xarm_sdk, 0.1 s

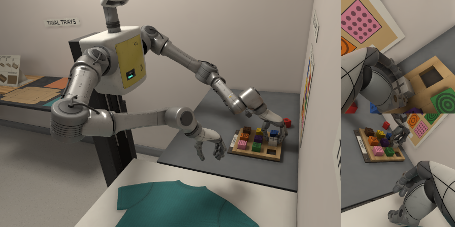R 584 -267 912, -2 0 -100, 76 64 -1, 38, tips 14 24 134, 25 78 136, 7 78 136, -11 79 131. L 796 32 827, 2 0 -100, -100 -3 -2, 30, tips 15 -27 134, 26 -74 135, 7 -75 136, -11 -68 131. Base. Camera 831 -1017 1528, -41 78 -47, 91 41 -11
right.set_servo_cartesian([583.9, -267.0, 912.1, -179.2, -1.0, 130.1])
right.set_gripper_position(314)
right.move_thumb(14.1, 23.5, 134.1)
right.move_index(25.4, 77.8, 135.8)
right.move_middle(6.9, 78.3, 135.9)
right.move_ring(-11.3, 78.7, 131.2)
left.set_servo_cartesian([796.5, 32.4, 827.1, -178.6, 0.2, -88.2])
left.set_gripper_position(250)
left.move_thumb(14.8, -27.4, 133.9)
left.move_index(25.6, -73.6, 135.4)
left.move_middle(7.1, -74.6, 135.6)
left.move_ring(-11.3, -67.5, 131.3)
base.move(0.0, 0.0, 0.0)

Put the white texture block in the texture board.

right.move_thumb(14.2, 23.8, 134.1)
right.move_index(24.6, 77.7, 135.5)
right.move_middle(7.1, 78.9, 135.9)
right.move_ring(-11.2, 79.1, 131.2)
left.set_servo_cartesian([796.7, 32.5, 825.5, -178.6, 0.2, -88.2])
left.set_gripper_position(204)
left.move_thumb(14.8, -26.4, 133.9)
left.move_index(25.6, -72.5, 135.4)
left.move_middle(7.1, -73.5, 135.5)
left.move_ring(-11.3, -67.5, 131.4)
base.move(0.1, 0.0, 0.0)
